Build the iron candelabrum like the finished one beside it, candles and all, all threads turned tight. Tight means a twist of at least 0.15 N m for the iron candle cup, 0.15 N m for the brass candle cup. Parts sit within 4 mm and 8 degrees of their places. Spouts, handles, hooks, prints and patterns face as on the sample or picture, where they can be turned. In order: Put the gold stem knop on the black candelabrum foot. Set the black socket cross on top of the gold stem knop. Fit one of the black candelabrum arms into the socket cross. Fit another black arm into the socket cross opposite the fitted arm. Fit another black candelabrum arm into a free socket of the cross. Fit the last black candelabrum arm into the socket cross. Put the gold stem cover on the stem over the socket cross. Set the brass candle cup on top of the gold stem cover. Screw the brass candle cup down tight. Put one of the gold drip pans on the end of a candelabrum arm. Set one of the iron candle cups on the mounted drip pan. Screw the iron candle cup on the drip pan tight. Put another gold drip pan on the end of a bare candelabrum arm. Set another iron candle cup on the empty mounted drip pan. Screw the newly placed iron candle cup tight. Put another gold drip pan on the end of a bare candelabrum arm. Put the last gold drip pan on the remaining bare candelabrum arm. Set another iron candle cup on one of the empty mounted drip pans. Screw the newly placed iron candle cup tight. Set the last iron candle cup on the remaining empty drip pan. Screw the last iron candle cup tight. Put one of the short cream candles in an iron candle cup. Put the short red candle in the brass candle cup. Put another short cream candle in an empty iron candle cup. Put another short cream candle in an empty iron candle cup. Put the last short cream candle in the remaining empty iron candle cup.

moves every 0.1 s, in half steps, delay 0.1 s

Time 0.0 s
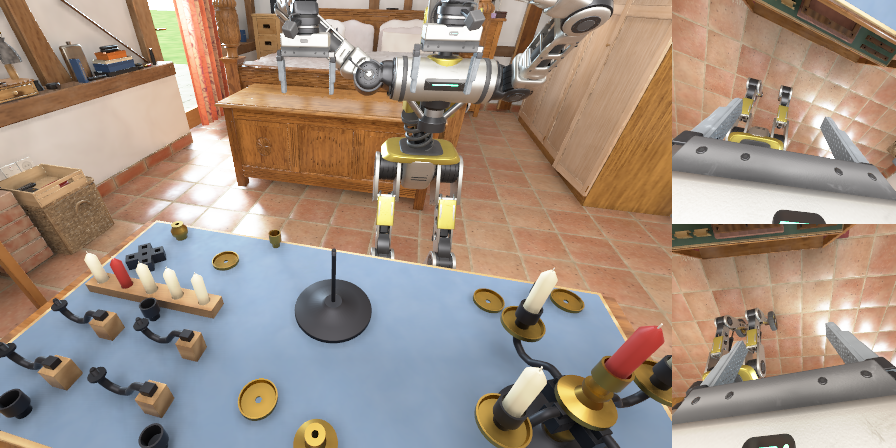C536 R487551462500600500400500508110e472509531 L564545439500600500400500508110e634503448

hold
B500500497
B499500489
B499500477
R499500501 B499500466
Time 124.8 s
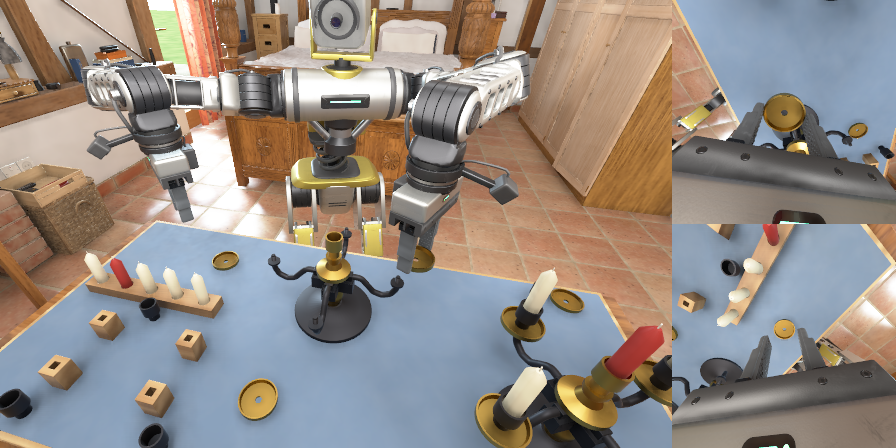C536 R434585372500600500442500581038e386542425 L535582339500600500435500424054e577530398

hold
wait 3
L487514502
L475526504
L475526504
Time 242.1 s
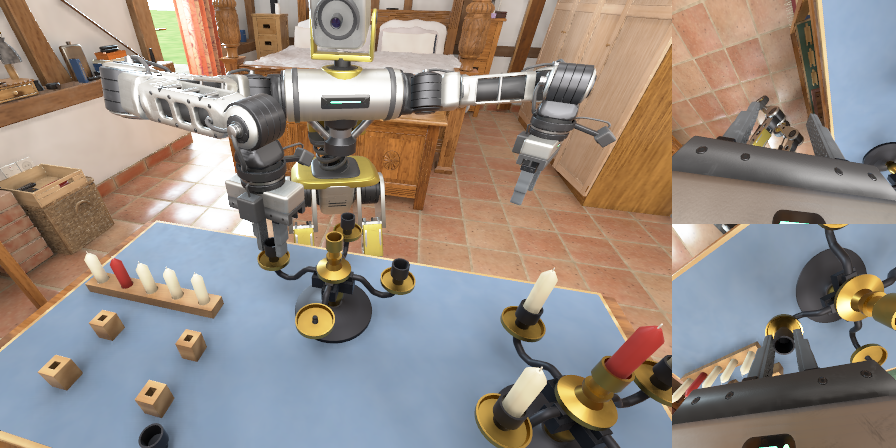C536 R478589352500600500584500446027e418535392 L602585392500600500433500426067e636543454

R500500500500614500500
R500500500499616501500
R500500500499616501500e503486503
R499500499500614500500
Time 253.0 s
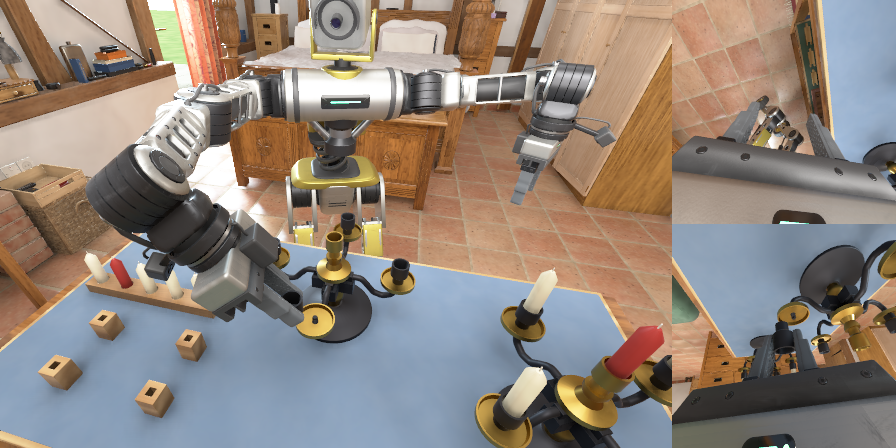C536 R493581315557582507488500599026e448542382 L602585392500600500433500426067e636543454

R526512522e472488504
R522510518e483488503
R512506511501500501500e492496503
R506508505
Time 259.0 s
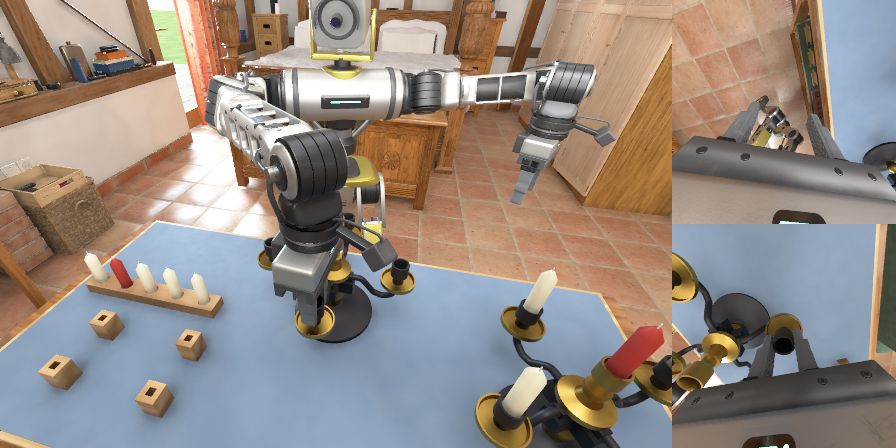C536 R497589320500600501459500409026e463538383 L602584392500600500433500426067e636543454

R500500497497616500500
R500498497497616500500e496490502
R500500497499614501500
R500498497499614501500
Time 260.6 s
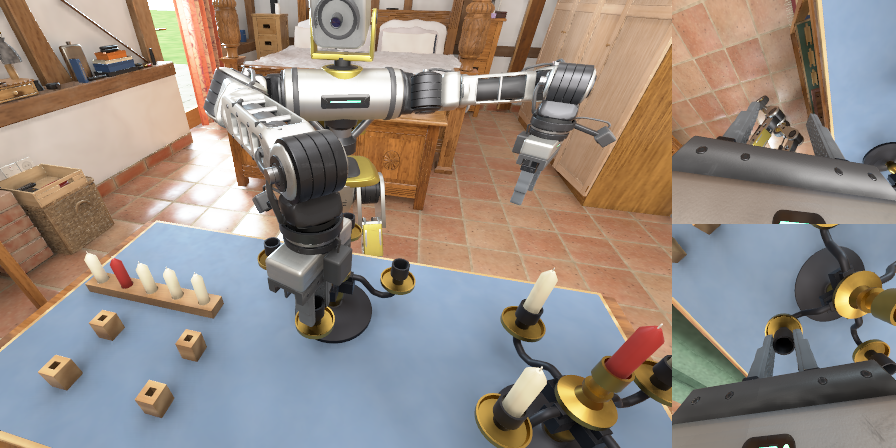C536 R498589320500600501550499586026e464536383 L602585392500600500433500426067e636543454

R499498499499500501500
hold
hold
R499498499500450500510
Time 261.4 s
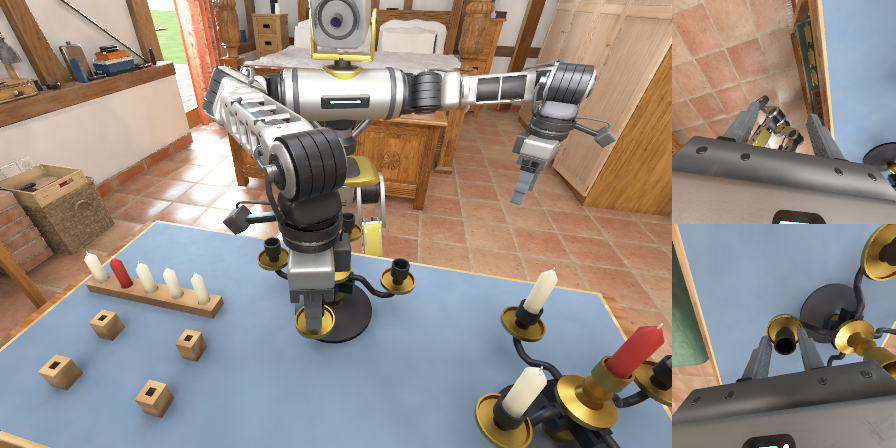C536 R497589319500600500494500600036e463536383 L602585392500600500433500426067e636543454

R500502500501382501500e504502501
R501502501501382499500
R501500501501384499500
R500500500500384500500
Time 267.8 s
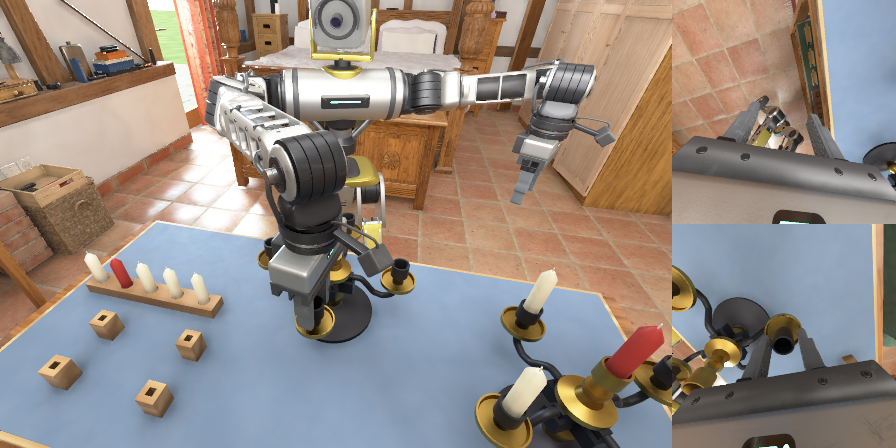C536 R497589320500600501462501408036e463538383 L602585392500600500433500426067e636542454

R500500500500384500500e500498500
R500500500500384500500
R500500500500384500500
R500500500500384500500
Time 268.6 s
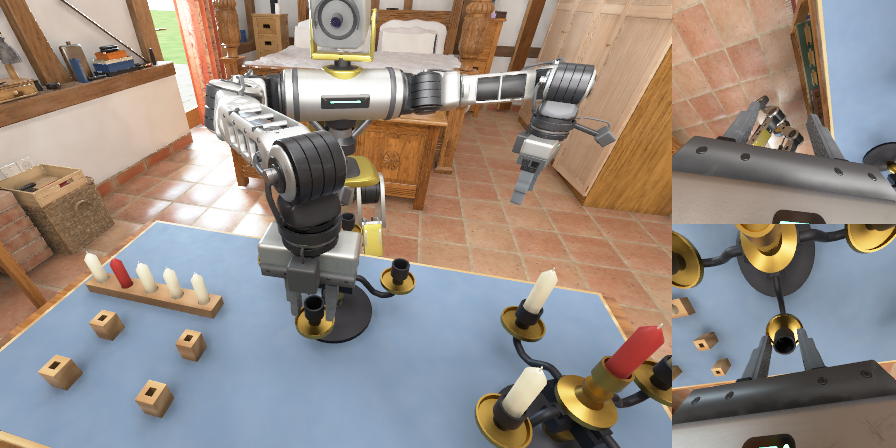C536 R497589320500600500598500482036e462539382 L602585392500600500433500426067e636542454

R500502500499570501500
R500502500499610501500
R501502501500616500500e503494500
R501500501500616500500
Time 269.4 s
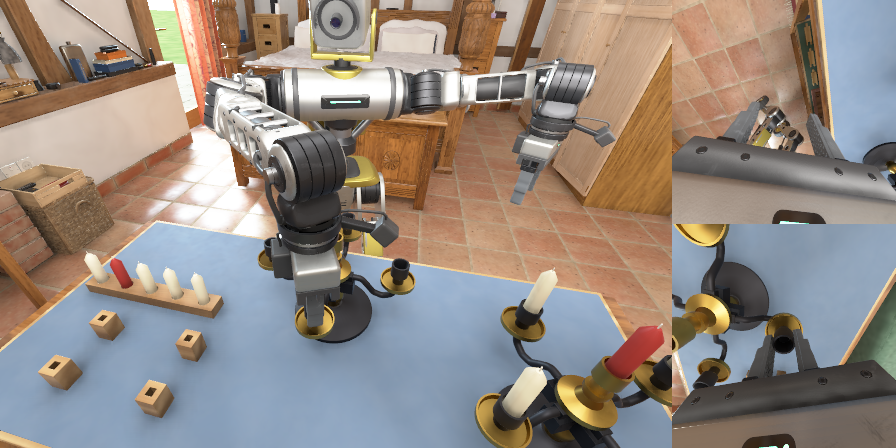C536 R497589320500600500509500400027e462539382 L602585392500600500433500426067e636542454

R501500499500616500500
R501500499499616501500
R501500499499616501500e504494501
R500500497499618501500
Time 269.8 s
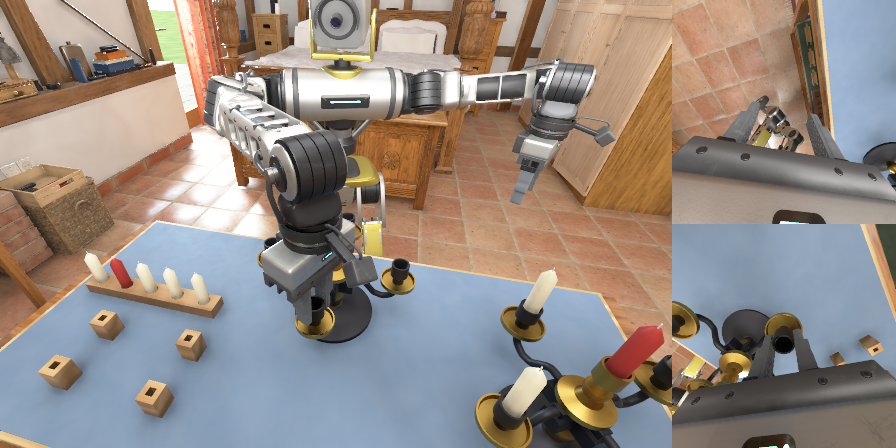C536 R497589320500600501428500430027e462538383 L602585392500600500433500426067e636542454

R500500497499618501500
R500500497499616501500
R498500496499616501500e503496503
R498500496499618501500
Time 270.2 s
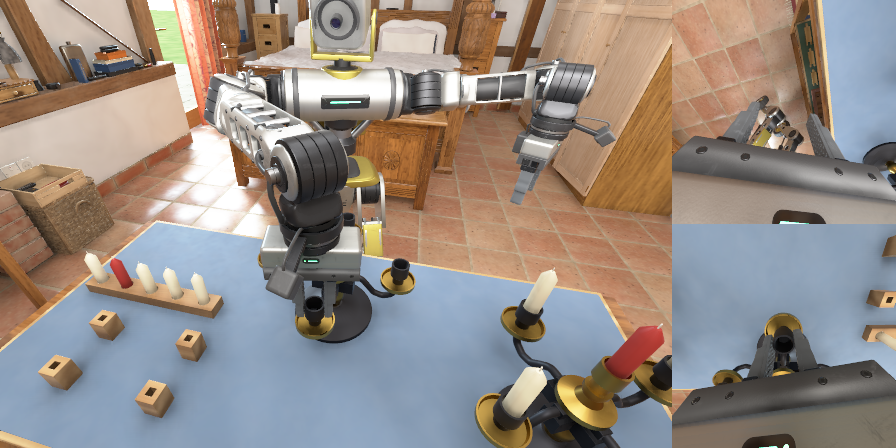C536 R497589320500600501401500512027e463538383 L602584392500600500433500426067e636542454

R498500496499618501500
R497500497499618501500e501492501
R497500497499618501500
R497498497499616501500
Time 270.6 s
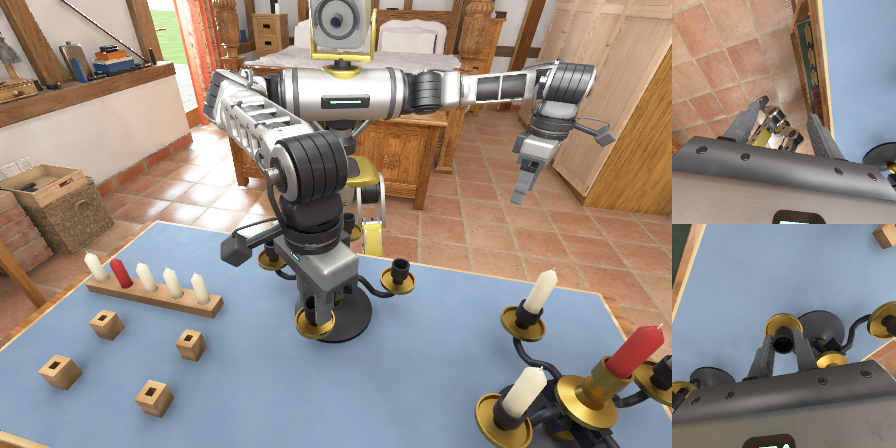C536 R498589320500600500448500585027e463537383 L602585392500600500433500426067e636542454

R496500499499616501500
R496500499500618503500
R496500499500610503500e509494503
R496498499499568501500
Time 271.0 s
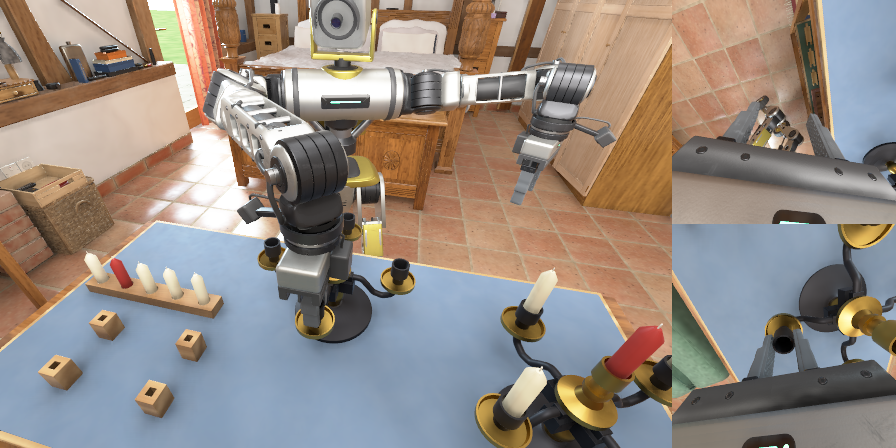C536 R498589320500600500533500594027e463536383 L602585392500600500433500426067e636542454

hold
R497500500501504501500
hold
hold
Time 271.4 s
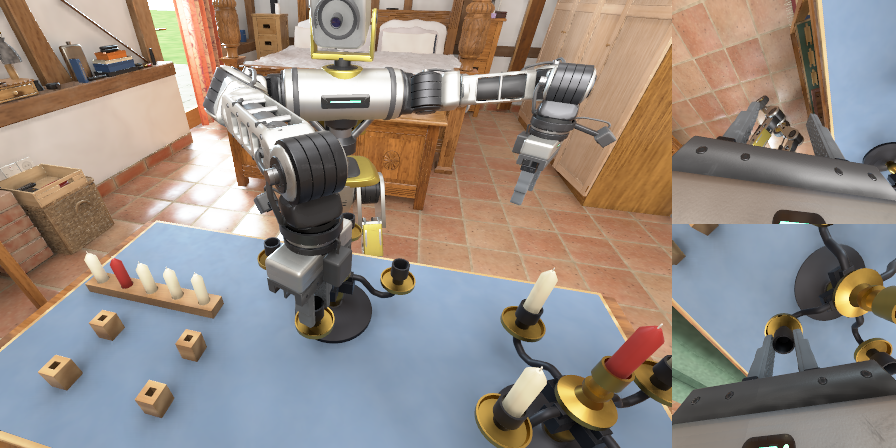C536 R498589320500600500551500586027e464536383 L602585392500600500433500426067e636542454

R497498500500450500510
R497500500500400500500
R499500501501382501500
R500500500501382501500e504504501
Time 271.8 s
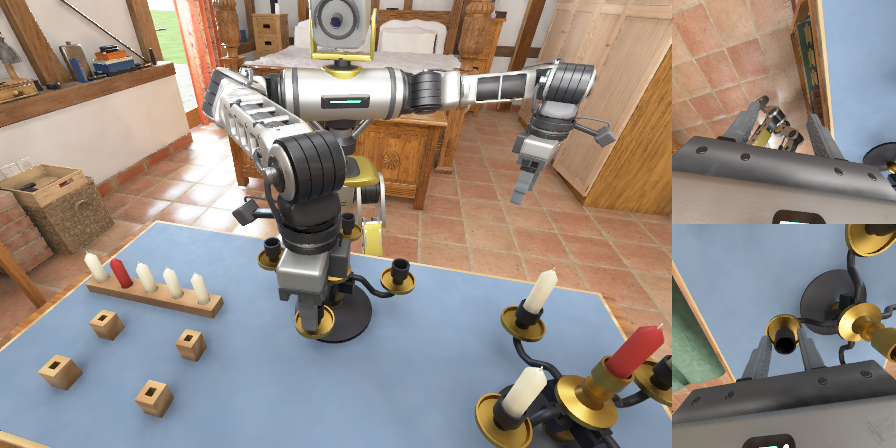C536 R497589320500600500505500600037e463536383 L602585392500600500433500426067e636542454

R500500500500384500500
R500500500500384500500
R500502500501382499500
R500500500501382499500e503498500
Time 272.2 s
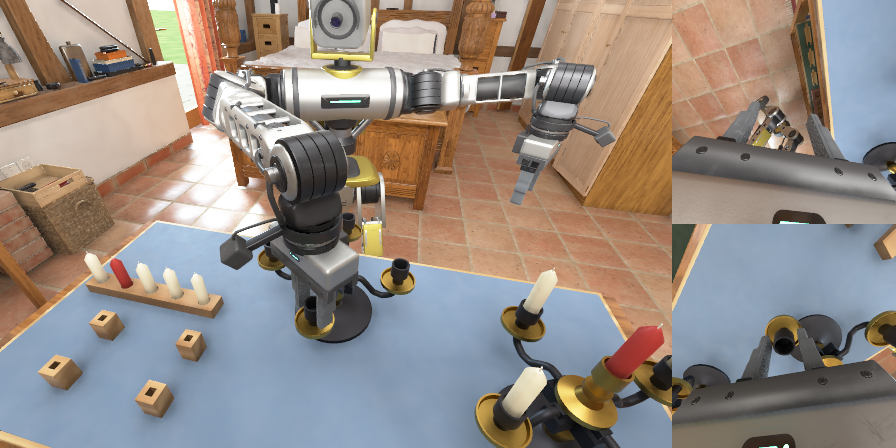C536 R497589320500600500425500566037e463537383 L602585392500600500433500426067e636542454

R500500500500384500500
R501500501500384500500
R500502500500384500500
R500500500500384500500
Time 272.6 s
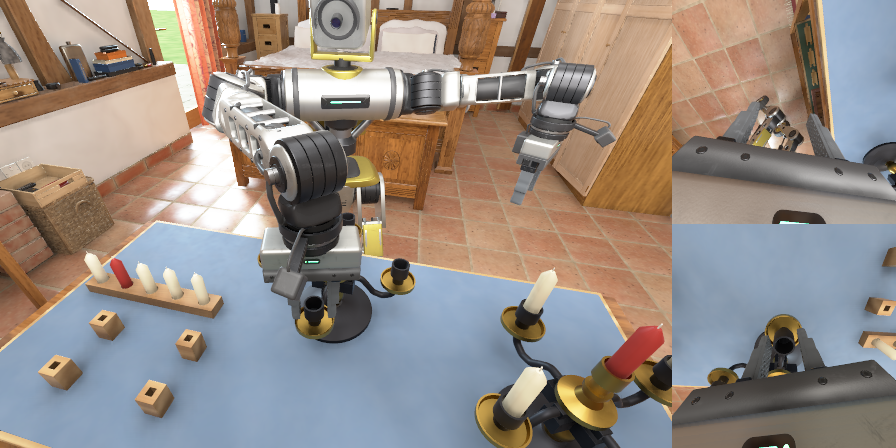C536 R497589320500600500401500483037e462537383 L602585392500600500433500426067e636542454

R500500500501384501500e508500500
R500500500501384501500
R501498499500382500500
R500500500501382499500
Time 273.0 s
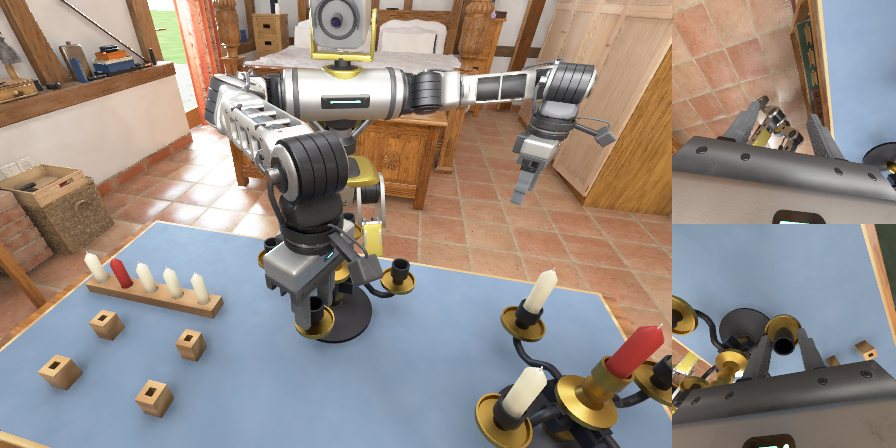C536 R497589320500600500442500419037e463538383 L602585392500600500433500426067e636542454

R500500500501384499500
R500500500500384500500e499498501
R500500500500384500500
R500500500500384500500
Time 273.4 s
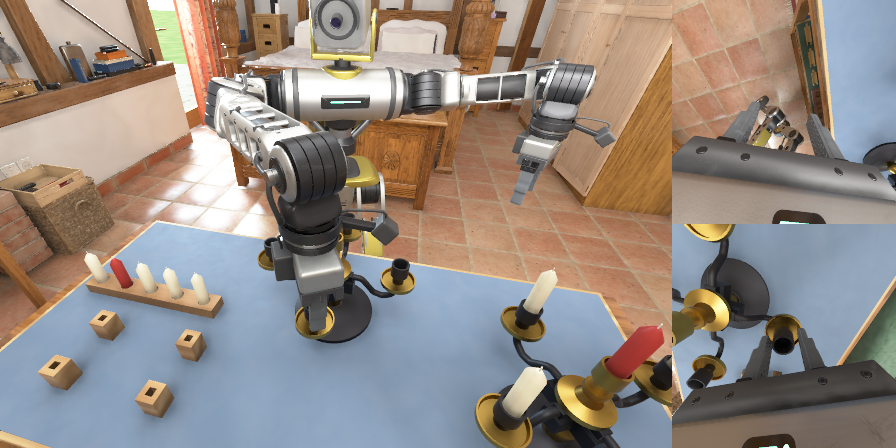C536 R497589320500600500537500407037e462539382 L602585392500600500433500426067e636542454

R500502500500384500500
R500500500500384500500
R500500500500382500500e499500499
R500500500500398500463
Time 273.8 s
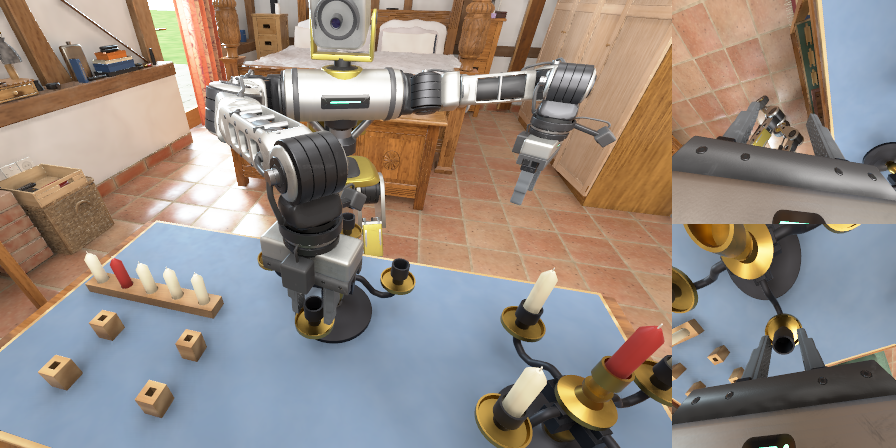C536 R497589320500600500592500460037e462540382 L602585392500600500433500426067e636542454

R500500500500482500500
R500500500500570500500
R500500500500606500500e503492503
R500500500500614500500
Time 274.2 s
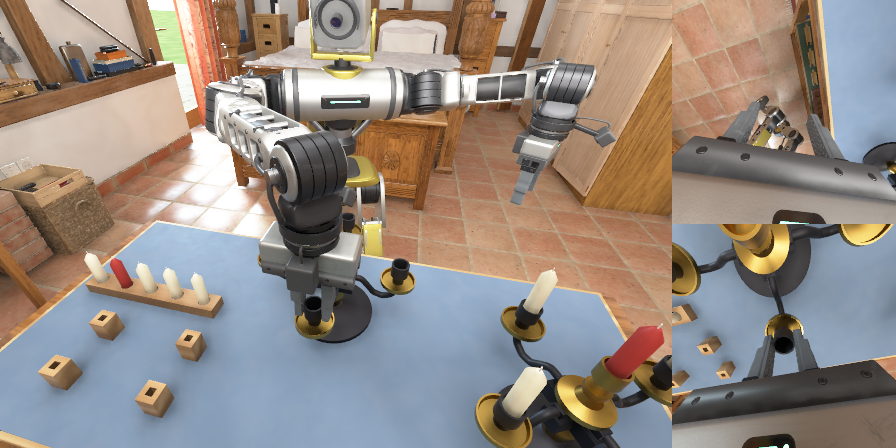C536 R497589320500600500594500465026e462540382 L602585392500600500433500426067e636542454

R500500500500614500500
R500500500500614500500
R501500499499614501500
R501500499499614501500e503494503
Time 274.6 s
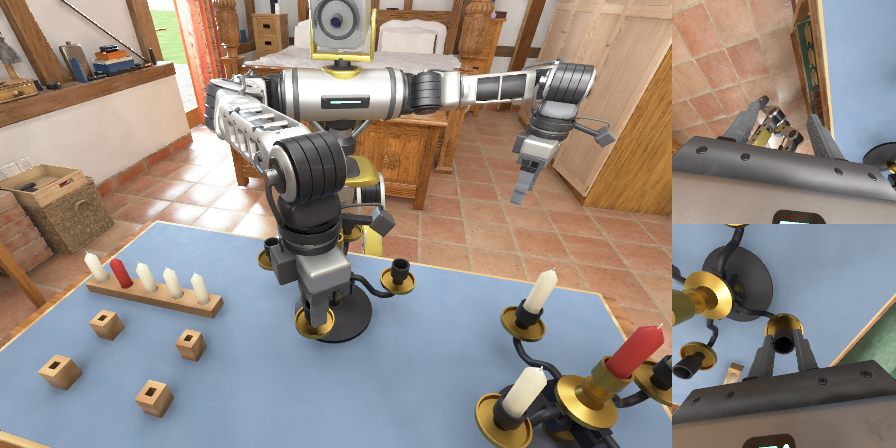C536 R497589320500600500534501406026e462539382 L602585392500600500433500426067e636542454

R501500499499614501500
R501500499500614500500
R501500499499614499500
R500500497497614500500e496492502
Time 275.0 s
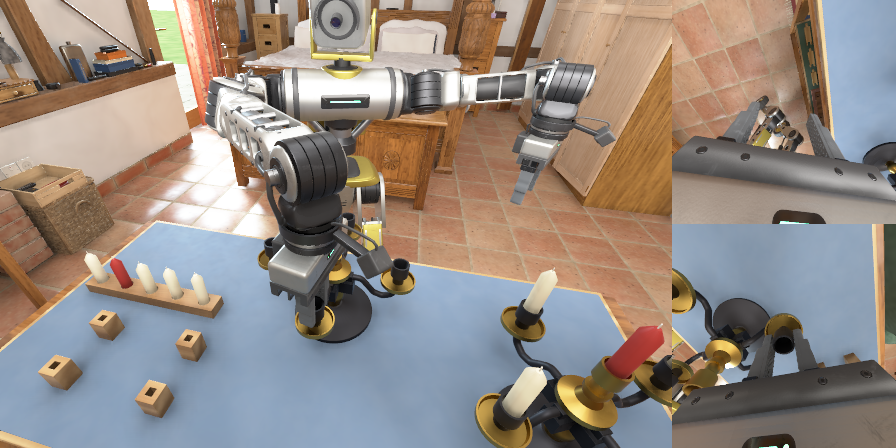C536 R497589320500600501450500414026e463539383 L602585392500600500433500426067e636542454

R500500497499614501500
R500500497499616501500
R500498497499616501500
R500498497499614501500e503494503
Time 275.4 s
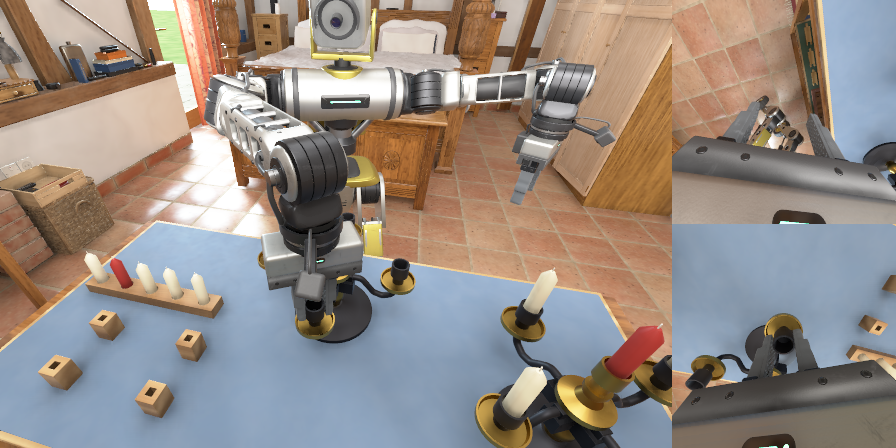C536 R497590320500600501401500483026e463538383 L602585392500600500433500426067e636542454

R498498496499614501500
R498498496499614501500
R499498499499614501500e500492503
R500498500499616501500
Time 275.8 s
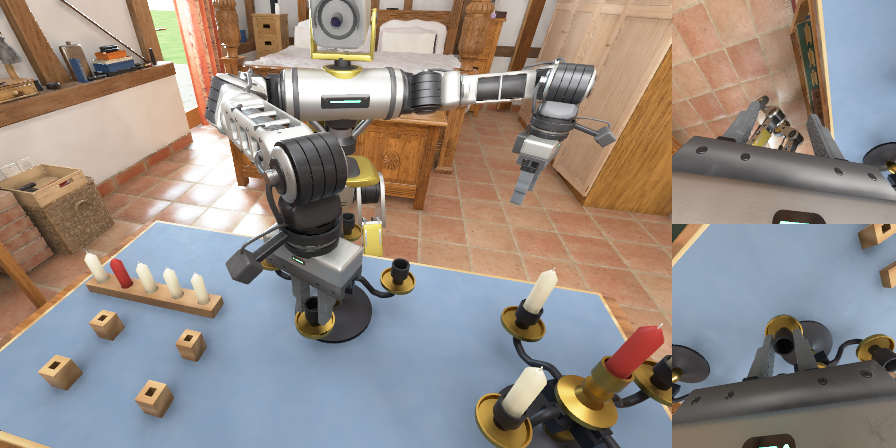C536 R497590320500600501417500556026e463538383 L602585392500600500433500426067e636542454

R500498500499618501500
R501500499500618500500
R501500499500616500500e506496503
R501500499499608501500
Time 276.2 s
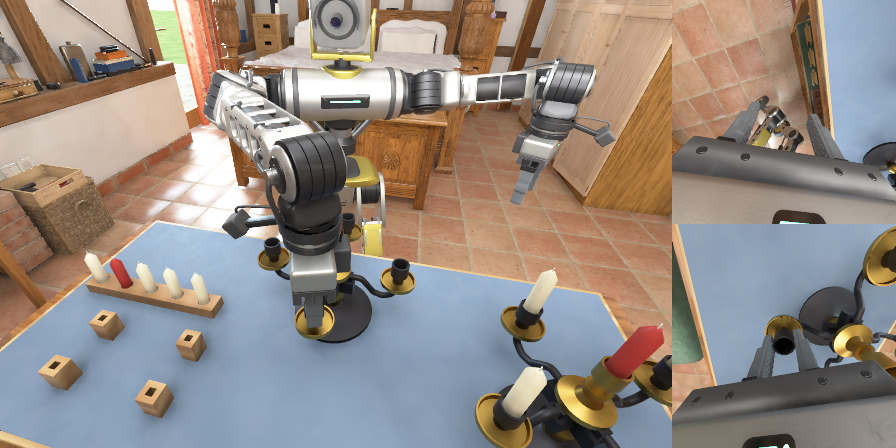C536 R497590320500600501500499600027e463537383 L602585392500600500433500426067e636542454

R499500499499568501500
R499500499500524500500
hold
hold
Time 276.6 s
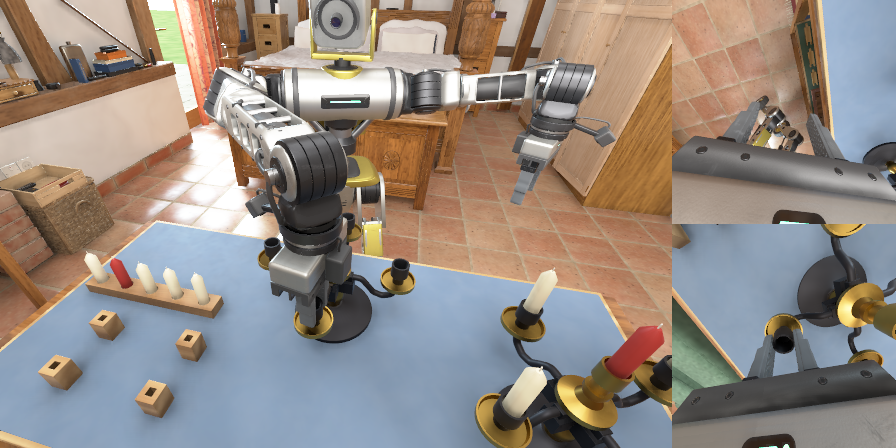C536 R497589320500600501539500592026e463536383 L602585392500600500433500426067e636542454

R501500499500496500500
R504500498500492500500
R504500498499492499500
R504500498499494499512
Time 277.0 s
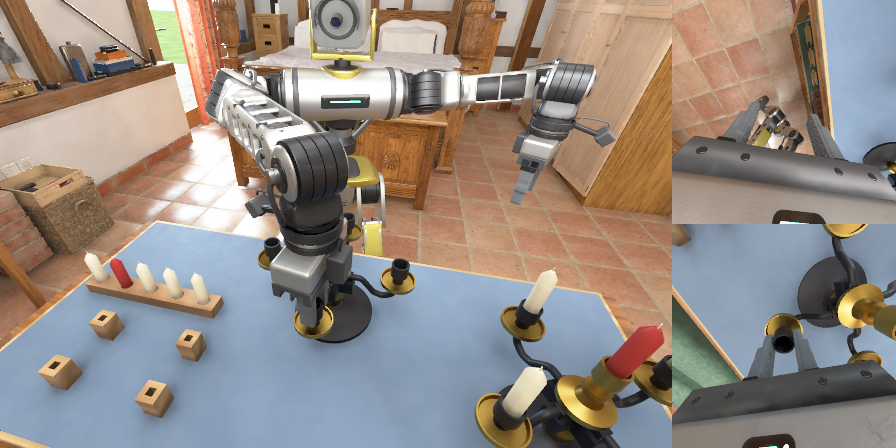C536 R497589320499600501537500593026e464536383 L602585392500600500433500426067e636542454

hold
R500500500
hold
R500496500
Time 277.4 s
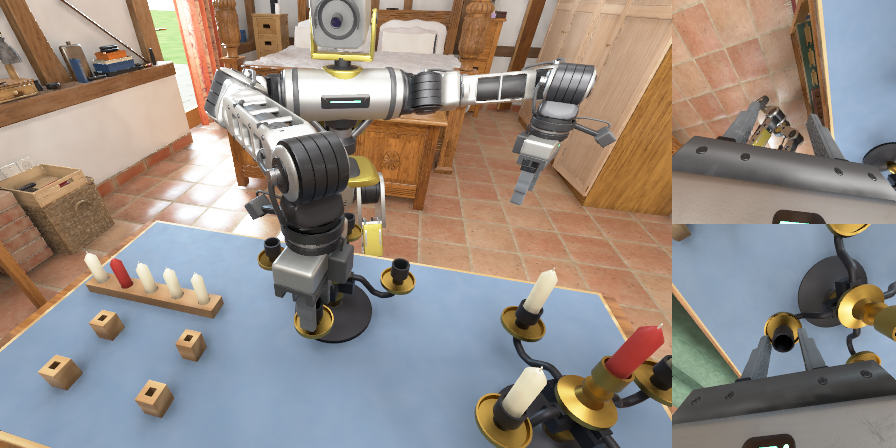C536 R498589320500600500535500594038e464536383 L602585392500600500433500426067e636542454

R500482500
R496462502
R479448511
R460446522500502500500e441448510
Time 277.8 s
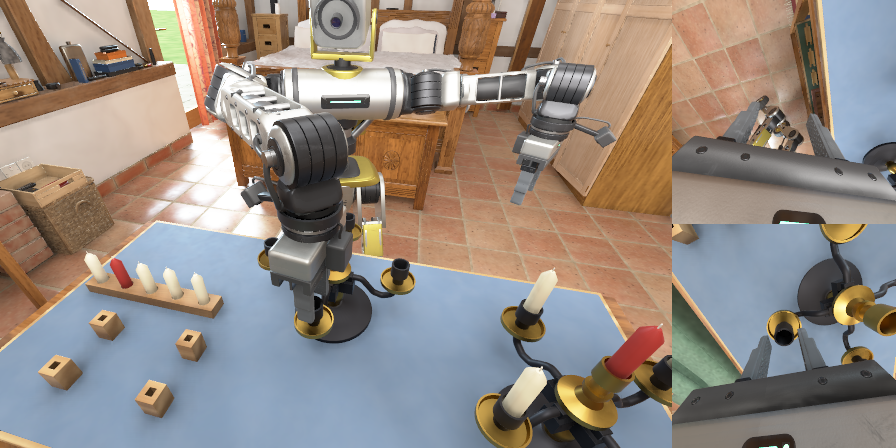C536 R497584320500600500535500594038e464535384 L602585392500600500433500426067e636542454

R435466535e407444517
R418492543
R412514546501502499500
R414526548
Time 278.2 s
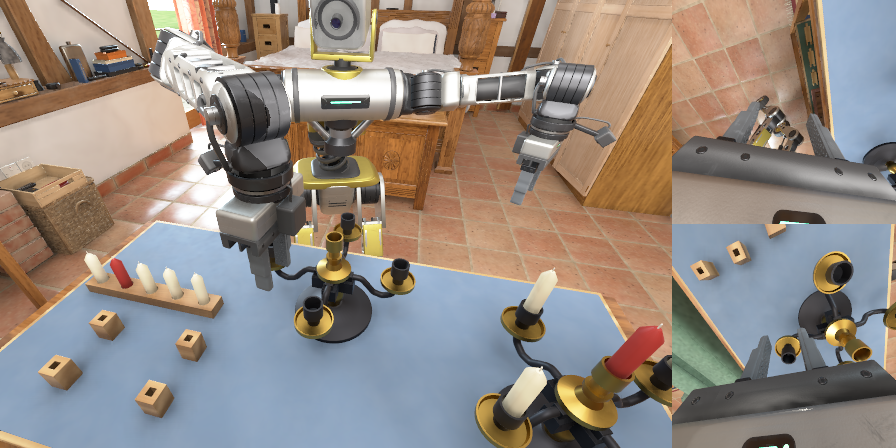C536 R481578327500600500536500593038e444524387 L602585392500600500433500426067e636542454

R415532546501502501500
R415536546501502501500e415500538
R416538545e419504542
R419536545500502500500e425514542
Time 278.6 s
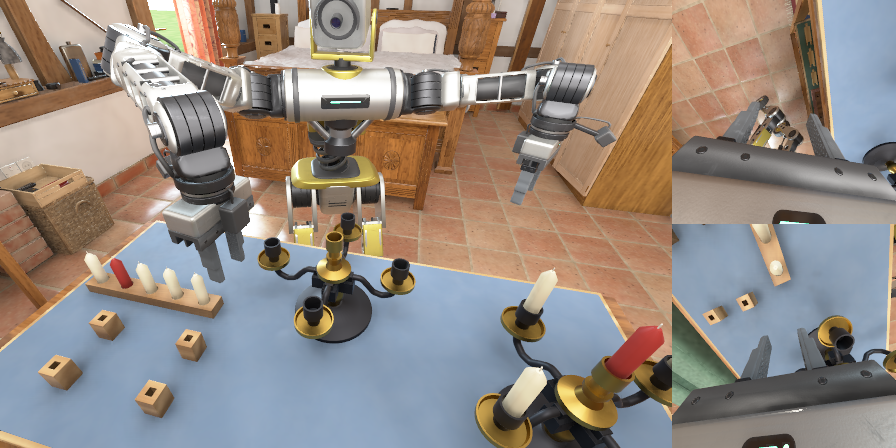C536 R462586337500600500538500593038e422523394 L602585392500600500433500426067e636542454

R428532539e438514540
R440528532e449520534
R460518522e462524522
R476512513e478520512
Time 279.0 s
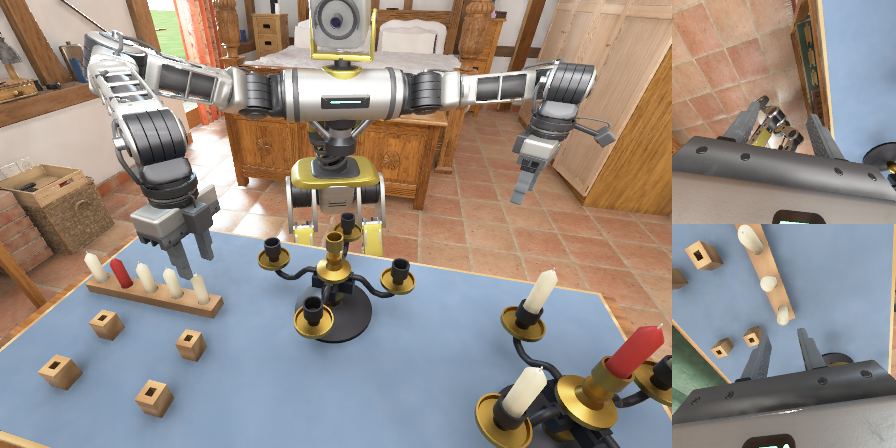C536 R447592345500600499538500592038e407526403 L602585392500600500433500426067e636542454

R489504506
hold
hold
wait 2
R500514500
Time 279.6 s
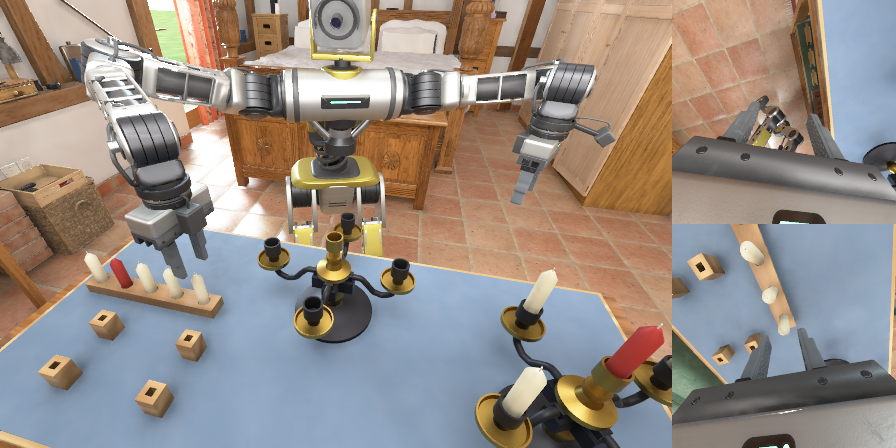C536 R445593346500600500538500592038e404529405 L602585392500600500433500426067e636542454

R500532500
R499546499
R499552499501502499500
R500554500
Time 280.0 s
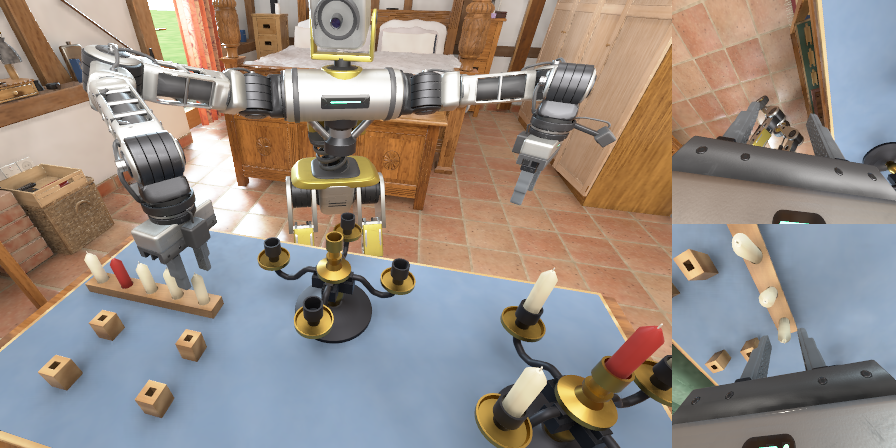C536 R445601346500600500538500592038e404531404 L602585392500600500433500426067e636542454

R500548500
R500534500
R500520500
R500510500
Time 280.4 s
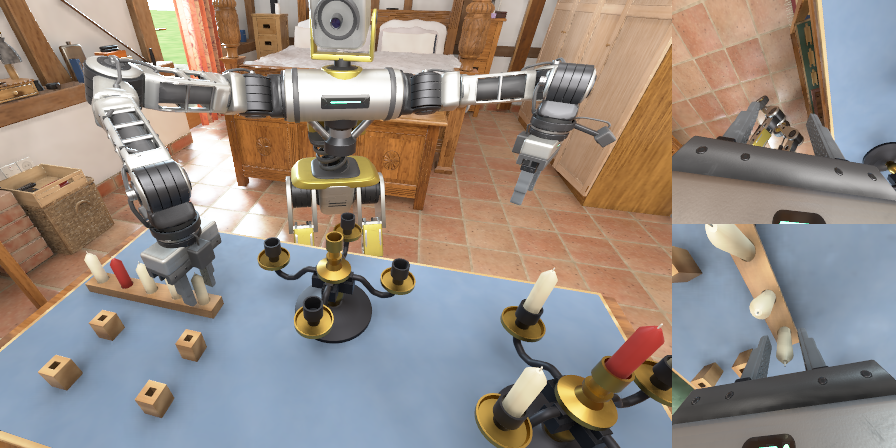C536 R444610346500600501539499592038e404535402 L602585392500600500433500426067e636542454

hold
hold
R500498500500500500462
hold
hold
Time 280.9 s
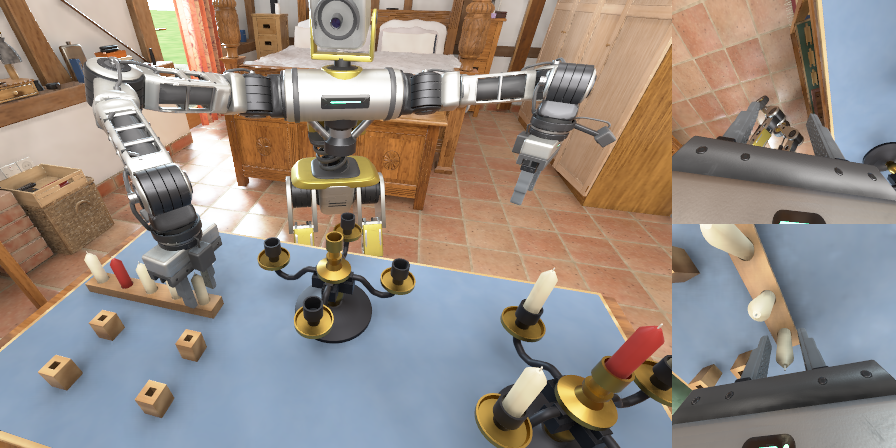C536 R444611346500600500539499592033e404536402 L602585392500600500433500426067e636542454

hold
hold
hold
R500482500
R501458499e503476506
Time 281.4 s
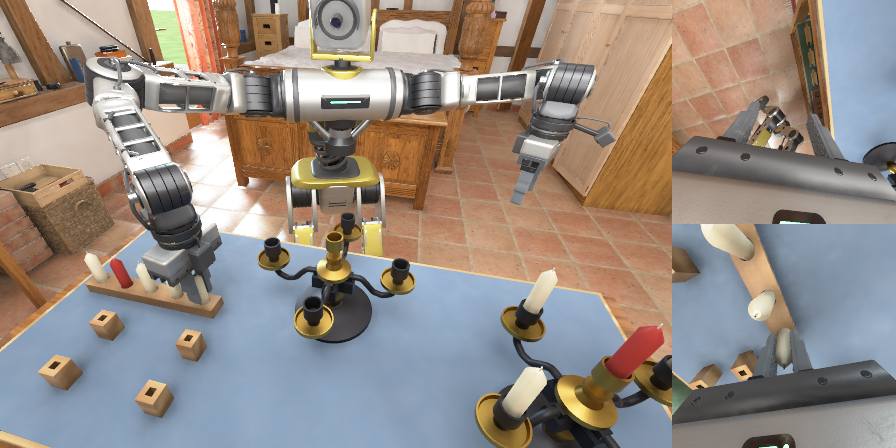C536 R444610346500600501539499592018e404536402 L602585392500600500433500426067e636542454

R511434494
R525422488
R549426477501498501500
R568438465
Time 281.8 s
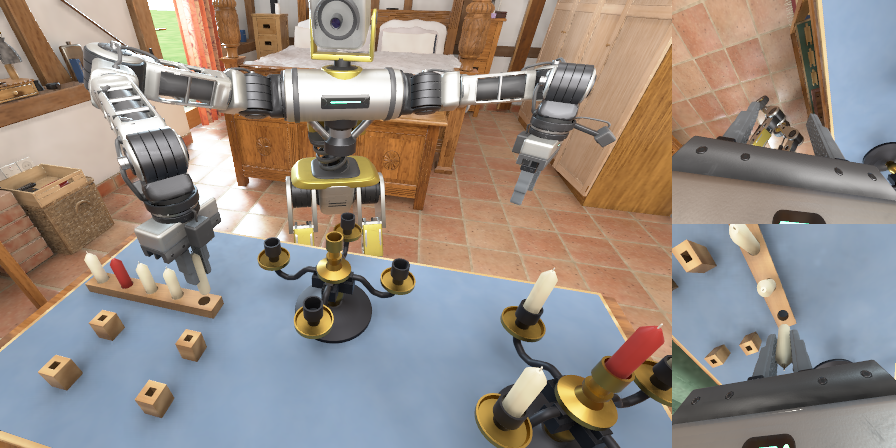C536 R448595344500600500539500592018e406530402 L602585392500600500433500426067e636542454

R581454461500496500500
R588466459
R592472460500496500500e585488459
R594476465e590488466
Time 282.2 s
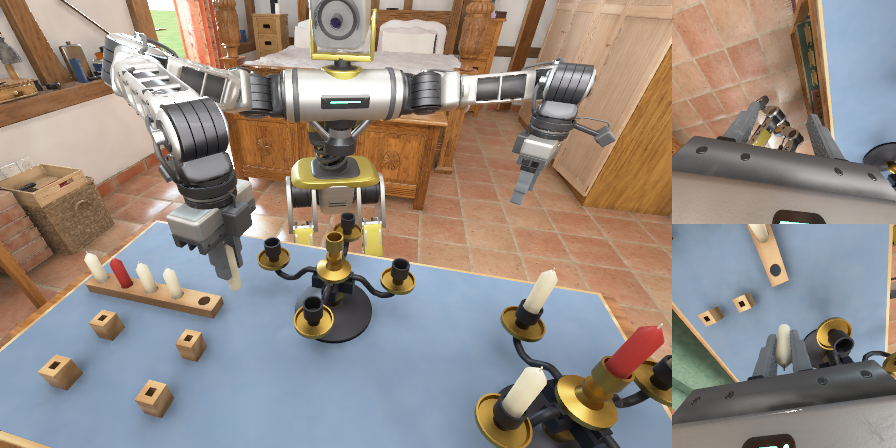C536 R467586336500600501537499593018e421526394 L602585392500600500433500426067e636542454

R595474472497496500500
R597474482
R597474490500498500500
R600474498500496500500
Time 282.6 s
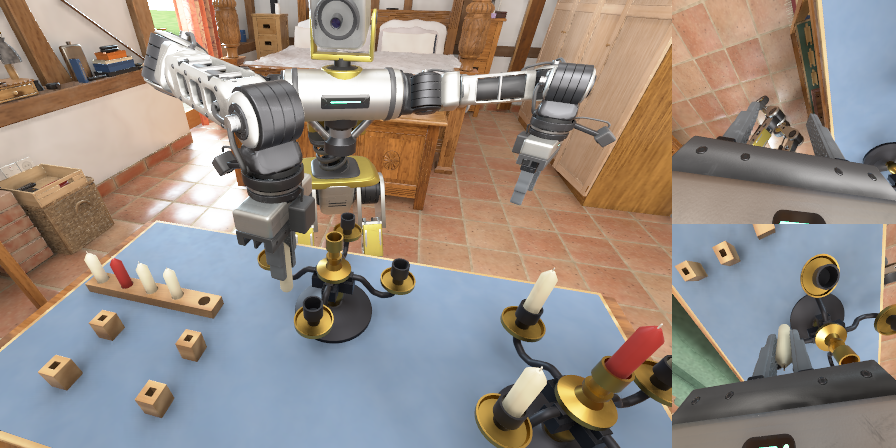C536 R489580331500600501534500594018e441524387 L602585392500600500433500426067e636542454

R599476508
R598476515499496499500e581494502
R598474518e585494509
R595476521500496500500
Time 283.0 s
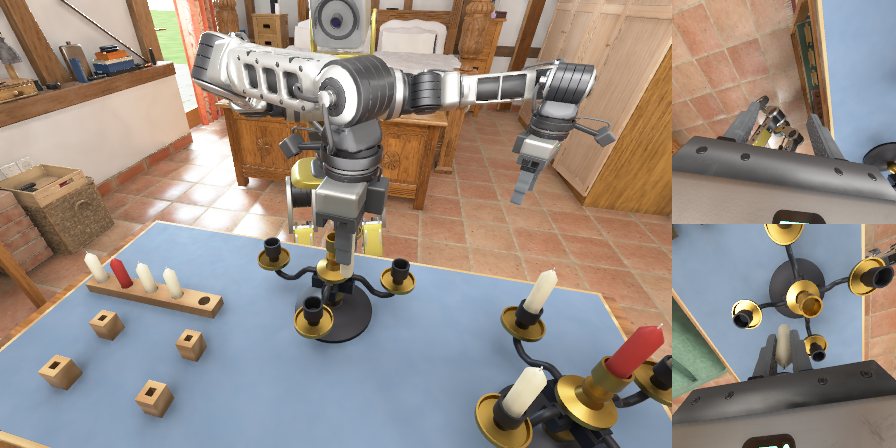C536 R511574334500600501531500595018e460524386 L602585392500600500433500426067e636542454

R585484520
R570494516500498500500
R543506510
R519512504
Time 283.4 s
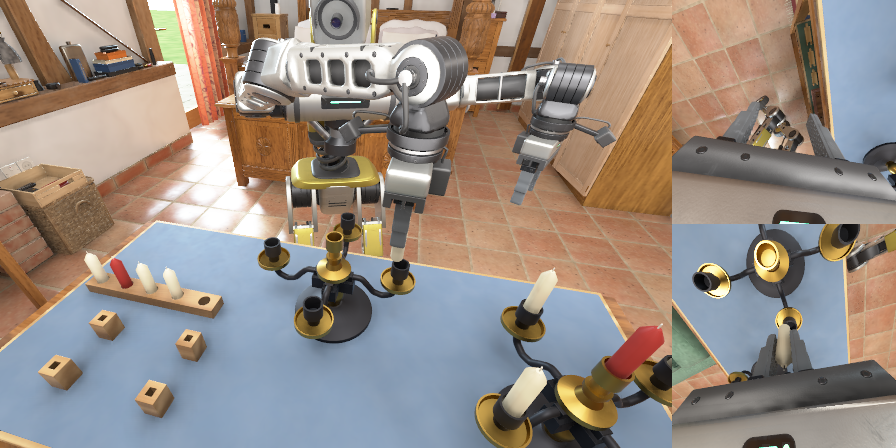C536 R528571339500600501529499596018e479527390 L602585392500600500433500426067e636542454

R506510500
hold
hold
hold
hold
